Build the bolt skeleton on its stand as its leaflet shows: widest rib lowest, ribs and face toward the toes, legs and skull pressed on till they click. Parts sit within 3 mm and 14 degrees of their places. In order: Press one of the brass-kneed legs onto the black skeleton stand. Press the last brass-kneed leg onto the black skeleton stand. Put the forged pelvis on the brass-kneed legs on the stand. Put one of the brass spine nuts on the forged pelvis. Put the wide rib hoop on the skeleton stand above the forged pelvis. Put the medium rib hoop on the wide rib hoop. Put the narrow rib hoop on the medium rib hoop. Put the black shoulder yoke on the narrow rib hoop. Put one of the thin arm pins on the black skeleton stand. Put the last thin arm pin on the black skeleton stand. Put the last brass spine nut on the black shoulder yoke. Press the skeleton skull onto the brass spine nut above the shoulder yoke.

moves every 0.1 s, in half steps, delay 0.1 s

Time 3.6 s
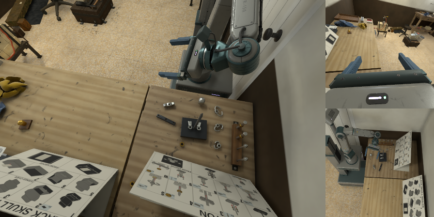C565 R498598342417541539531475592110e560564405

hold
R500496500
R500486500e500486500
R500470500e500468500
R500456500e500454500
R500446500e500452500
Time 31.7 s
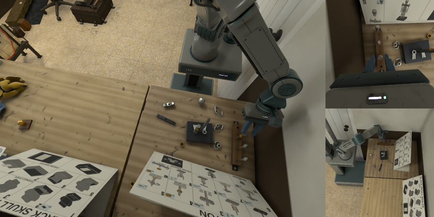C565 R579649290491592462402499520028e527553364

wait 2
R500514500
R500526500
R499534502
R499530502
R499520502
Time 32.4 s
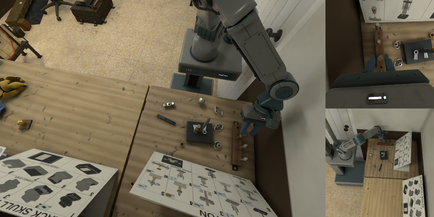C565 R579654291491592462402499520028e527555362

hold
hold
hold
R500498500500502500472
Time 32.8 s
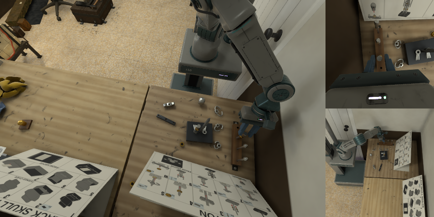C565 R579656291491592462402499520028e527555361

hold
R500500500
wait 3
R497474501
R493450500500506500500e495482526
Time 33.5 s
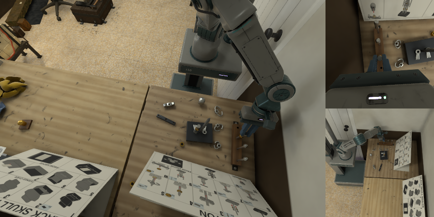C565 R579655291491592462402499521015e527554362

R479446503499518502500e499478531
R466464504500532500500
R458482506500538500500
R454490508500542500500
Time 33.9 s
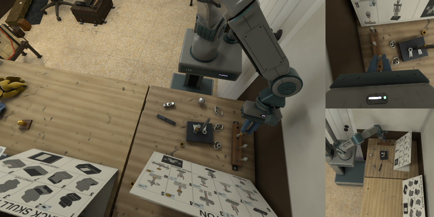C565 R574646291485592463406499535015e528550368

R454494508500540500500
R455496506500540500500
R455496506500540500500
R456496509500542500500
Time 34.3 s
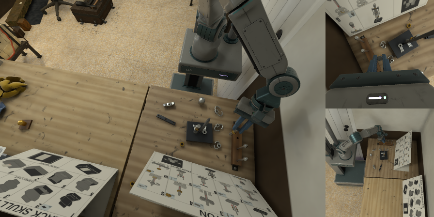C565 R565645293476592468420500560015e529548370

R456496509500542500500
R456496509500540500500e498500499
R457498508502540501500
R457498508502540501500
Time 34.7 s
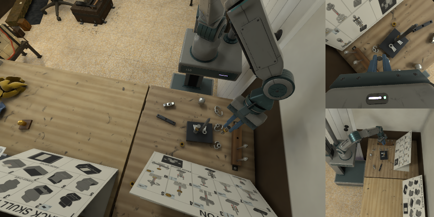C565 R556645295468592476440500580015e529548370

R457500508500540500500
R457498510499540502500
R457500510499540502500
R458504509500538500500
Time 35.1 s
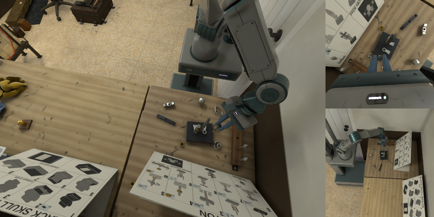C565 R547645297463592486464500593015e530548370

R467516507500532500500
R475526505500522500500
R491520503500512500500
R497508501
